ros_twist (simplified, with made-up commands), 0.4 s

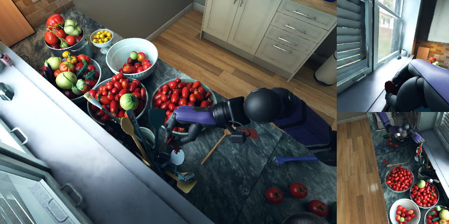R 621 381 456, 14 61 -78, 96 11 25, 1, tips 16 39 120, 22 58 122, 6 54 122, -8 28 64, -17 31 56. Base. Camera 505 528 929, 33 -38 -86, -78 -63 -1

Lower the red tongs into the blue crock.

twist: {linear: {x: 0.015, y: 0.026, z: -0.022}, angular: {x: 0.43, y: 0.40, z: 0.03}}
gripper: {position: 0.000}
thumb: {thumb_x: -0.003, thumb_y: -0.001, thumb_z: 0.000}
index: {index_x: 0.000, index_y: 0.000, index_z: 0.000}
middle: {middle_x: 0.000, middle_y: 0.000, middle_z: 0.000}
ring: {ring_x: 0.000, ring_y: 0.000, ring_z: 0.000}
little: {little_x: 0.000, little_y: 0.000, little_z: 0.000}
cmd_vel: {linear: {x: 0.000, y: 0.000}, angular: {z: 0.000}}
